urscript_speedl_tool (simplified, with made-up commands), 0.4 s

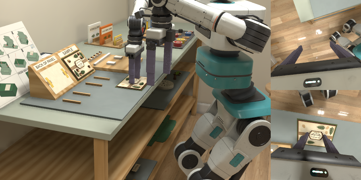R 7 594 1697, 0 100 0, -32 0 -95, 67. L 86 419 1230, 0 100 0, 44 0 90, 126. Base. Camera 626, 1 36 93, 100 -2 0

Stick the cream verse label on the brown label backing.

right: speedl(in_tool([0.000, 0.025, -0.009, 0.00, 0.00, 0.00]), a=5)
right: rq_move(202)
left: speedl(in_tool([0.000, 0.000, 0.000, 0.00, 0.00, 0.00]), a=5)
left: rq_move(4)
set_base([0.000, 0.000, 0.000])
